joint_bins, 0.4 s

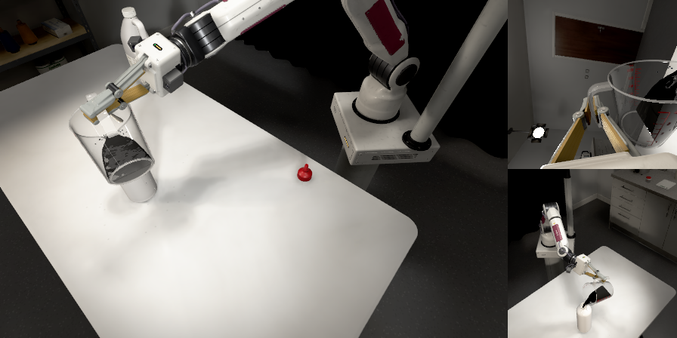R joints -19 36 76 -64 -35 127, 755 402 380, 64 76 -8, 21 -28 -94, 7. Camera 500 797 691, -2 -63 -78, -100 5 -1

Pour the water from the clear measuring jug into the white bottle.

129 129 126 127 126 134 0
